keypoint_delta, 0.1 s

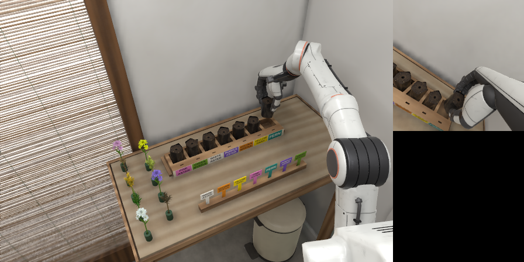R 219 761 944, -1 100 -1, -39 1 92, 42, tips 22 34 177, 33 97 178, 9 96 178, -15 61 79, -31 59 72. Base. Camera 918, -5 68 73, 100 8 0

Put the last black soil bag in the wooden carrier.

R504531505494501516505500488t501511498i499494499m500496499r500500500l501500501 B500500500
